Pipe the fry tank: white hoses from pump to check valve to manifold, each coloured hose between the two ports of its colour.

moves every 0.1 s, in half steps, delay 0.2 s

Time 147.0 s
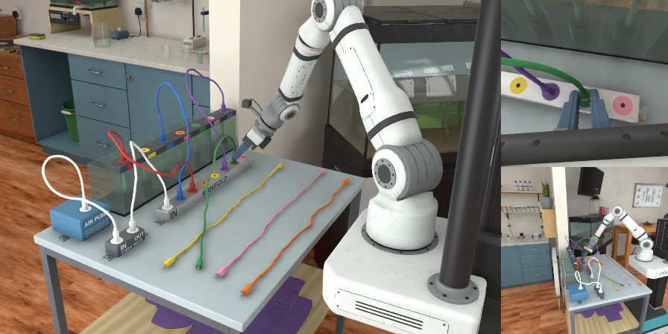C524 R494654611438577516525500597014e569531543

R507524491
R507528491
R507528491
hold
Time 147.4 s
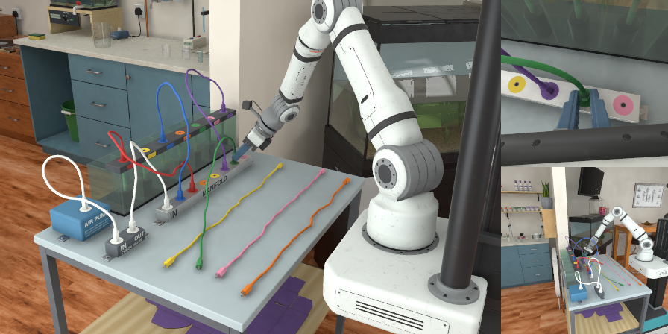C524 R494655611437576516525500597014e568532544

hold
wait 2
R509514491502494496512
hold
hold
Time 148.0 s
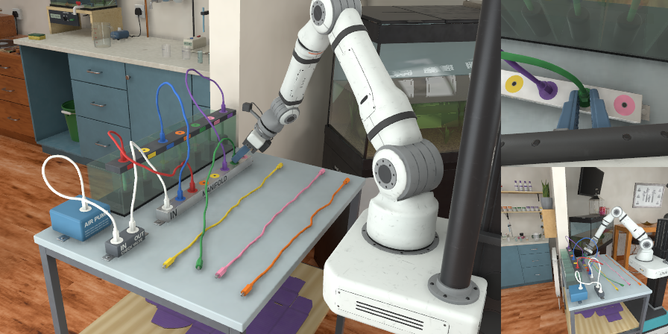C524 R494656611437576516525500597014e568532544

R507510489504492498500
hold
hold
hold
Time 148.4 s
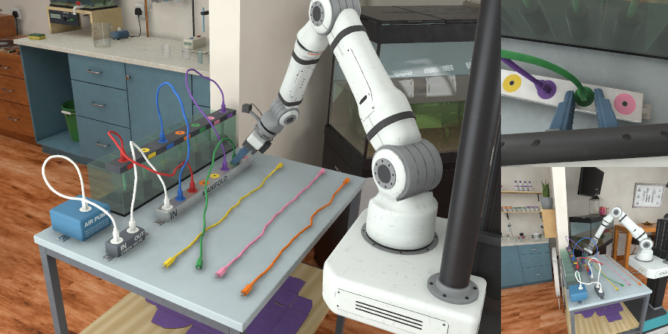C524 R494657611438577516525501597026e568532544

R524484487502494498500
R539466479498498496500
R555454464491504491500
R558456451484508484500
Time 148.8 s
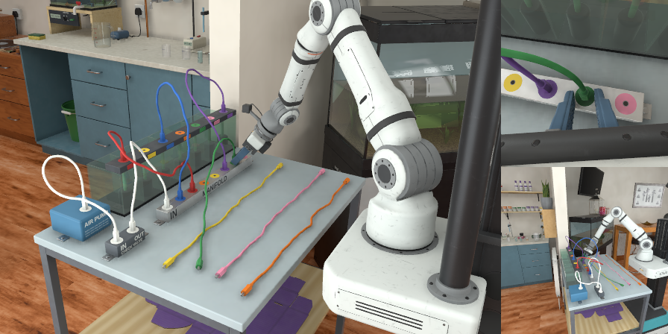C524 R496655611438577516526501597026e570529542

R557462444480512481500
R552466438478514479500
R545474431476514481500
R537480424474516481500
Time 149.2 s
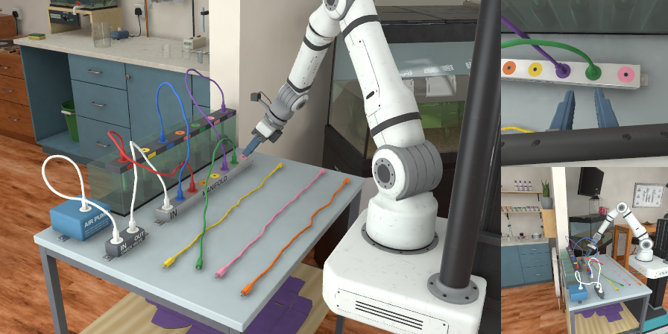C524 R506646601448585511538511592026e576520530

R530488419472518481500
R520492414472518481500
R514500405472518483500
R512506401472520483500
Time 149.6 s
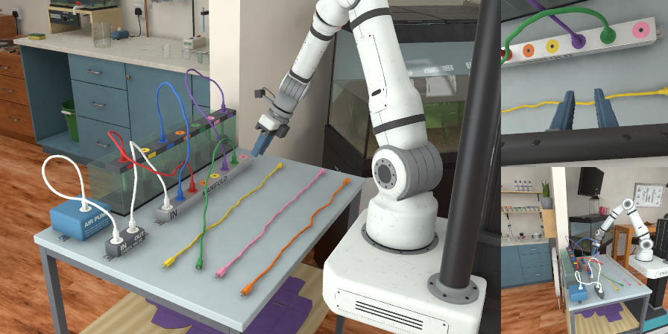C524 R512642586461592502554521582026e578515520

R510508397470520480500
R509510392470520480500
R505510388470520480500
R506510386468520480500
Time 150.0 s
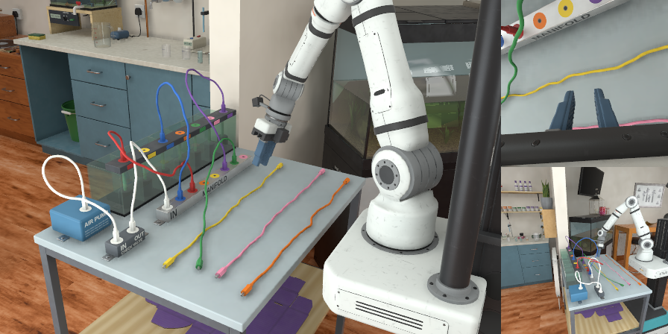C524 R512643567473596489567527569026e577512514

R504510384468520480500
R502508383468520480500
R496508383470520480500
R492508384470520480500
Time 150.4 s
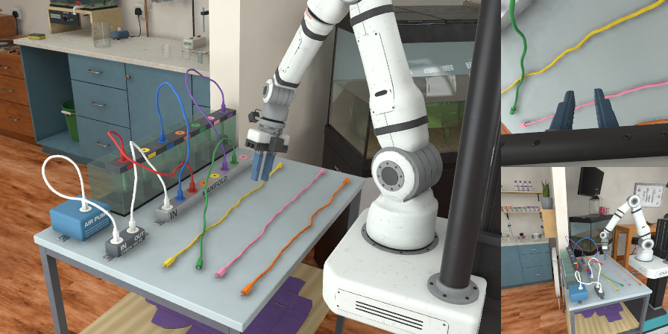C524 R512645545483595473580529553026e574512509

R484510385468520478500
R475512388468518478500
R463516393468518478500
R452518396468520478500
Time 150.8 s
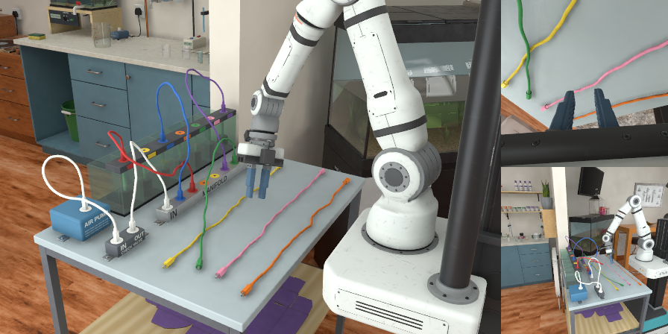C524 R508646523492590457590525536026e567513507

R443520402469520476500
R440522410471520476500
R441524418471520476500
R449526425471520476500
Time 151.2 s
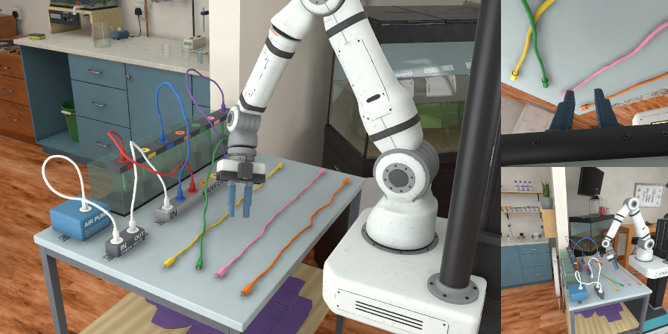C524 R496649505499581441597516520026e552520507

R458526434470520478500
R469526444474518481500
R483526456480514483500
R498526464485508488500
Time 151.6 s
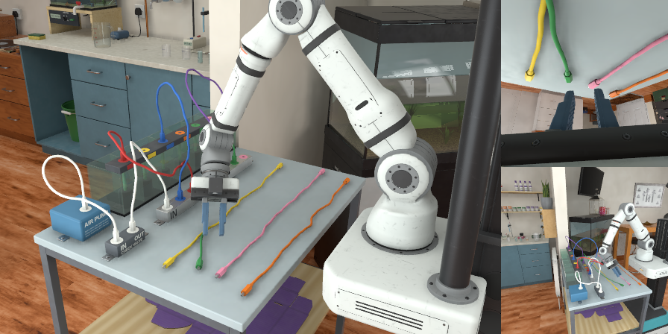C524 R483653493501569428600504505026e539529508

R509520473
hold
hold
hold
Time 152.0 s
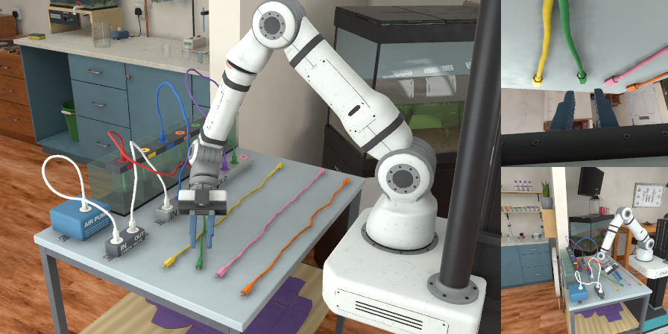C524 R478657489501564423600500500026e534533509

hold
R522516481
R523528475497502496500
R522536470
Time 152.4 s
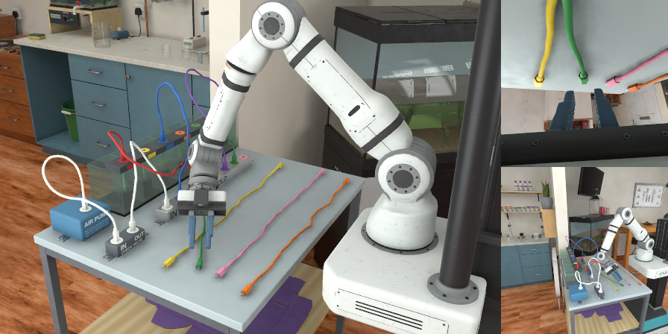C524 R478657488500564423600500500026e534534509

R522536470
R521530472498502496500
R521524474
hold
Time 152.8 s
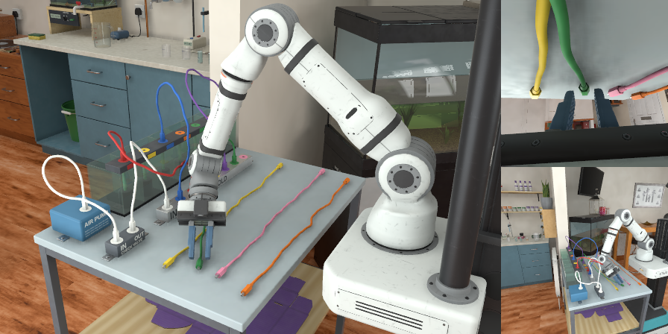C524 R478664485500564423600500499026e530537508

hold
R520506488497500496474
hold
hold
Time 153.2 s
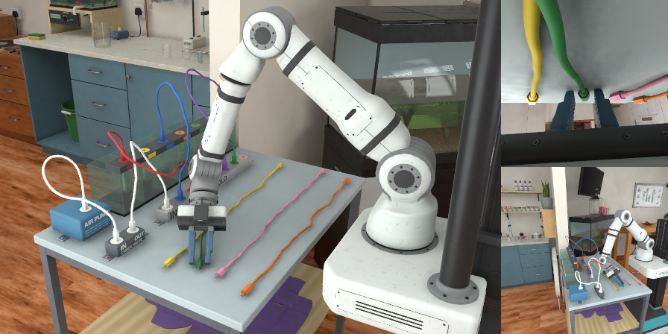C524 R478665484500564423600500499026e529538508

R522506487498502496500
hold
hold
hold
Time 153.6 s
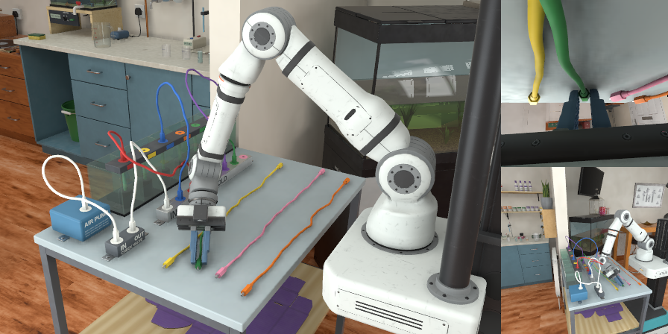C524 R478665484499564423600500499014e529538508

hold
R525486495506498499500
R530464506514498504500
R539442525523498509500
R549436542531498512500
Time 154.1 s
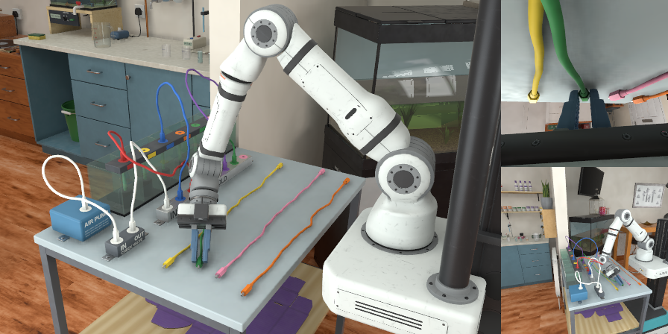C524 R478661486498568426600502500014e533534507

R556430557533498510500
R559428565533498508500
R557430575531498508500
R555432581529498508500
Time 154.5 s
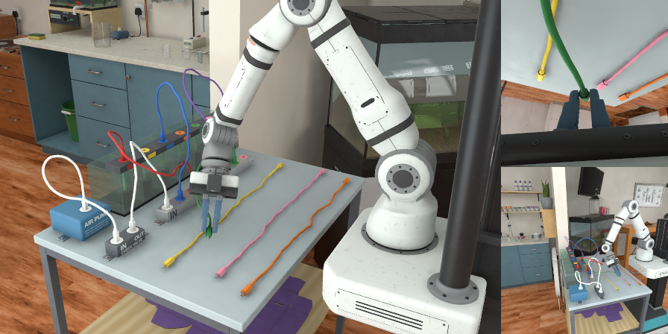C524 R485646499491582444599512502014e554518502

R548434586529498508500
R541438592530498506500
R532442599532500506500
R525444606532500506500
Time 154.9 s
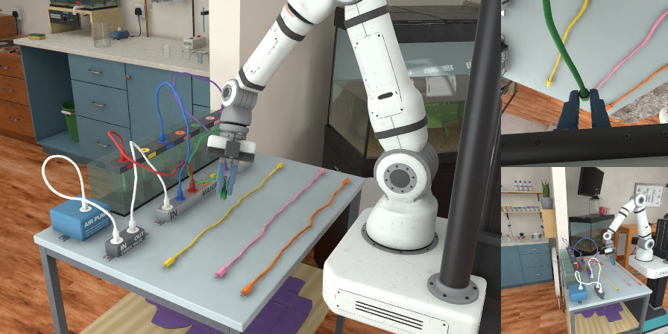C524 R492632518485592463598519507014e573510498

R517448611534500506500
R510450614534500506500
R506454616534500506500
R504454617534502506500
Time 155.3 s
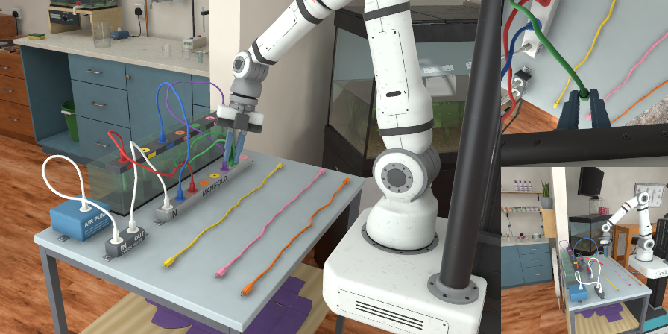C524 R493622541480597484597522512014e581507496

R502456617534502504500
R500456617532502502500
R498458617532500502500
R496462614532500500500
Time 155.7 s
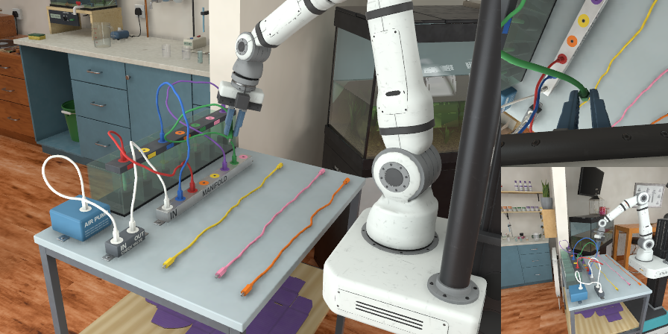C524 R492613566477597507596522516014e582508498

R491470612532500498500
R483482609531500496500
R469500603531500496500
R461520592531500494500
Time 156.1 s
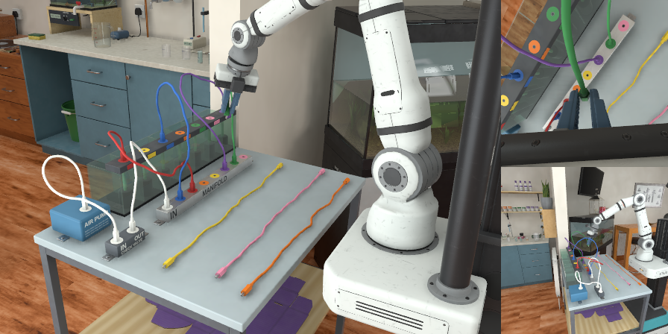C524 R487607591477593528596518520014e577510505

R451542575531498490500
R448562560530498485500
R455578543528496483500
R471588527524496483500
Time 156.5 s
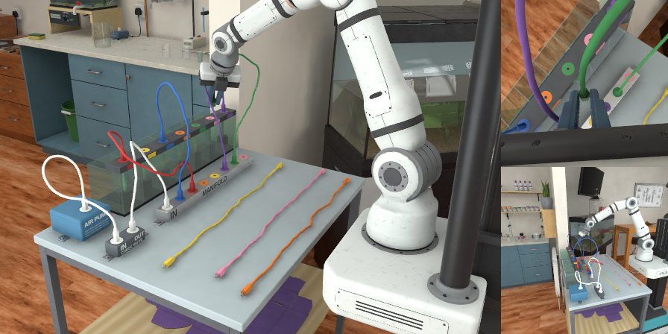C524 R474610610480585549597509524014e563517515

R493586507516498486500
R513580492508498487500
R529562479
hold
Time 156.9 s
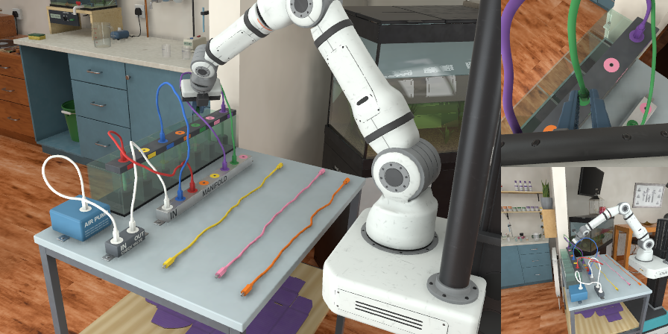C524 R464621618483578561596500527014e552526522

R542536469495502491500
hold
hold
hold
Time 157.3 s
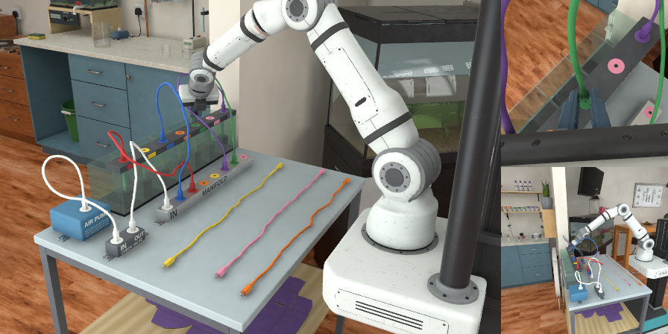C524 R463622619483577562596500527014e551527522

hold
R544536471
R544540469
R544544469495500493500
R542546471
R542546473495502491500
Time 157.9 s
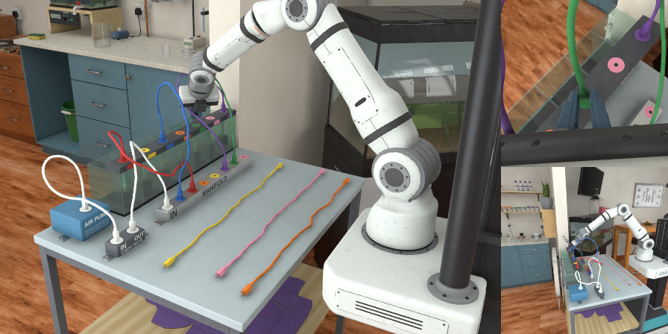C524 R463623618483577561596500527014e551527522

R542546473
R542546471
R544546471
R544548471
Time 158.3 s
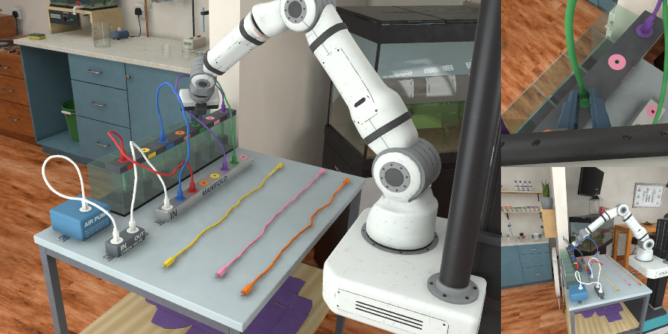C524 R463626618483577562596500527014e550528523

R544550471
R544552471
R544556471
R544558471
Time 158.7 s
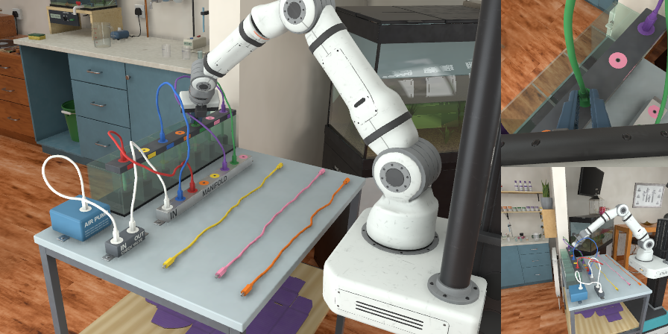C524 R463627618482576562596501527014e549528523

hold
hold
hold
hold
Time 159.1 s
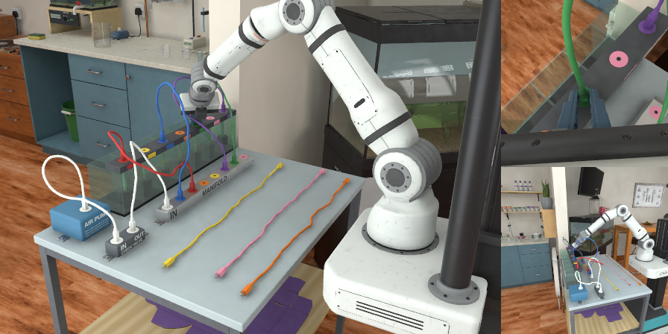C524 R463628618482576563596501527014e549529524

R544544471
R544540471491500489512
hold
hold
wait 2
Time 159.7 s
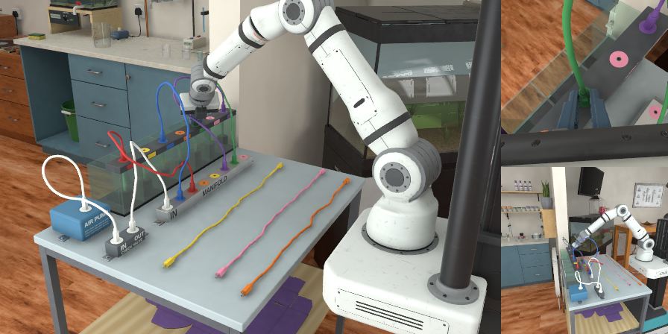C524 R463629618482577562596500527021e549529524

hold
hold
hold
R549512458495500489503
R557488446494496485500
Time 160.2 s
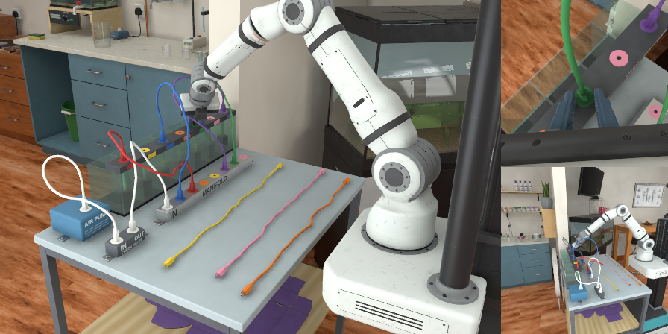C524 R464629618482577561596500527026e549528524

R570468440493488477500
R577466445489478471500
R582470454490474465500
R583470460490472465500
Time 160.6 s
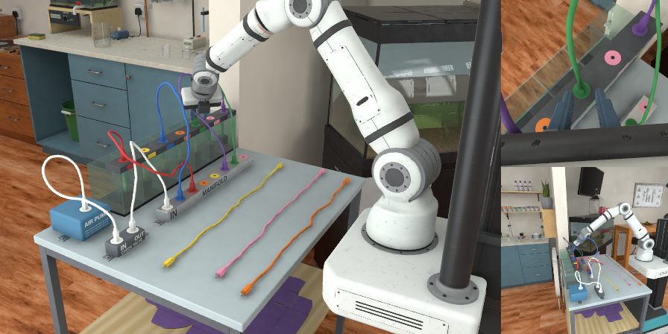C524 R468620614484578560594494533029e556522518

R585476462490472463500
R587480464490472463500
R589486466490472463500
R588492468490474465500
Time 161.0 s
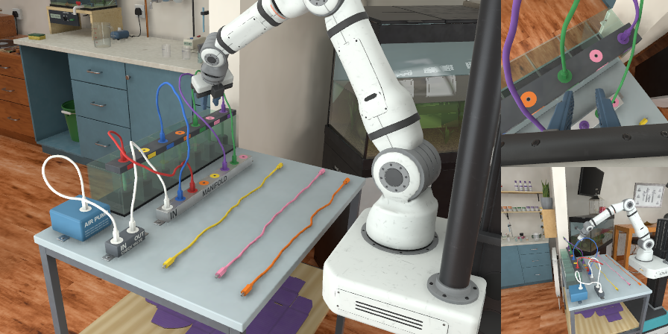C524 R478610610489583554583477551029e564517514

R588500470490474465500
R586510470490472465500
R584516472490472465500
R584522472492474467500
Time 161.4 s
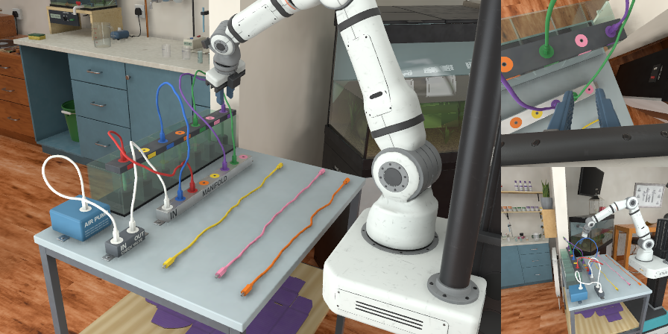C524 R489607609498587550565463566029e569514511

R582528472492474467500
R580528471492472467500
R580530473490472467500
R580532473490474467500
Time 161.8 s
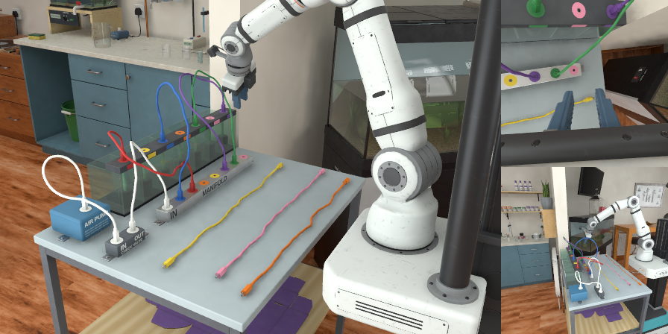C524 R501609607507588547542455578029e572513510

R578532473492474467500
R574528471492474467500
R574526471492474467500
R576528471492474467500
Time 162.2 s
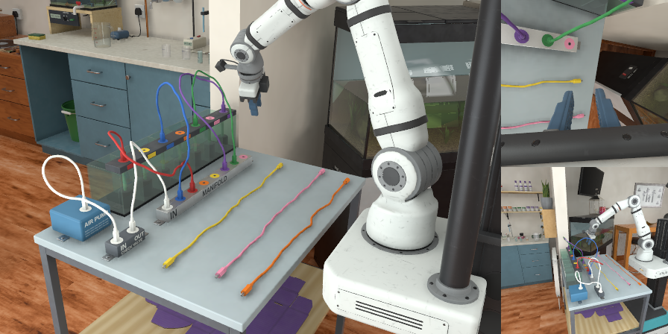C524 R513614604516587546517452586029e574512509

R576530471492474467500
R578532471492474467500
R580534471492474467500
R584538472492472467500
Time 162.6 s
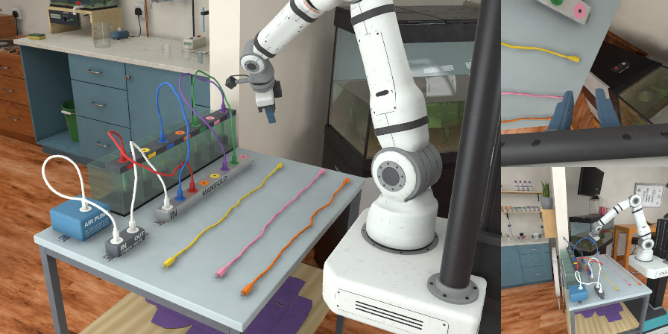C524 R525618601526585547490454588029e576511508

R588544474494472467500
R592550475494474469500
R597558478494474469500
R597564480496474469500
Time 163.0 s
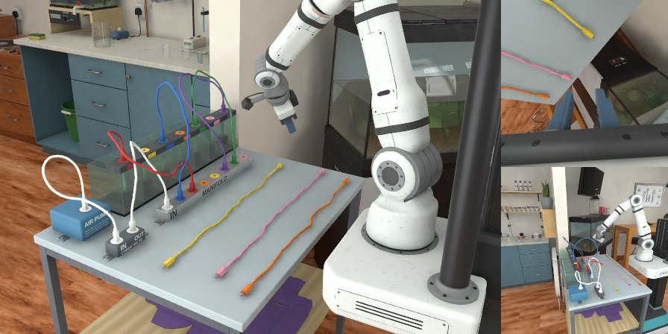C524 R539625597534580549464463585029e578511508

R597568481496474469500
R597568483496474469500
R594566489496474469500
R587564494496474469500
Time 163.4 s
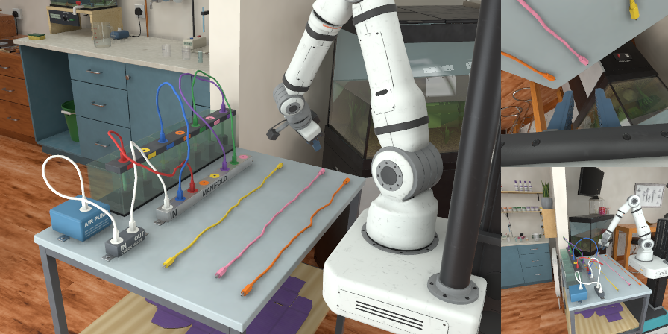C524 R558639592541574553442477578029e576513514

R575558499495474471500
R564550502497476473500
R550542504498482480500
R537534507500488486500
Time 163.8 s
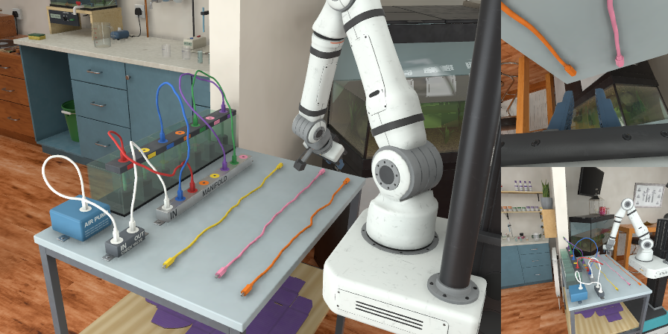C524 R573651590546568557426493567029e572520527

R523520507
hold
R510502503
hold
